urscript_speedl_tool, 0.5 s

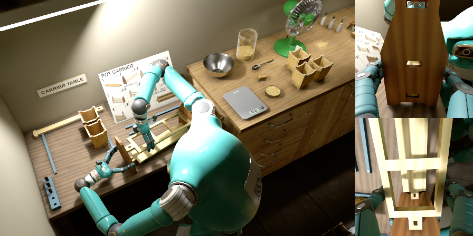R -196 1310 1003, -2 100 -3, 62 -1 -78, 105, tips 0 -61 146, 12 61 147, -12 60 147. L -289 1338 930, 78 -12 61, 61 0 -79, 119, tips 0 68 146, 12 -68 147, -12 -68 147. Base. Camera 1443, -2 75 66, 100 2 0

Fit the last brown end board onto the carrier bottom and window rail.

speedl(in_tool([-0.001, 0.001, 0.028, 0.01, 0.09, 0.00]), a=5) # right
rq_move(73) # right
set_thumb([0.000, 0.000, 0.000]) # right
set_index([0.000, 0.000, 0.000]) # right
set_middle([0.000, 0.000, 0.000]) # right
speedl(in_tool([0.000, 0.000, 0.000, 0.00, 0.00, 0.00]), a=5) # left
rq_move(45) # left
set_thumb([0.000, 0.000, 0.000]) # left
set_index([0.000, 0.000, 0.000]) # left
set_middle([0.000, 0.000, 0.000]) # left
set_base([0.000, 0.000, 0.000])
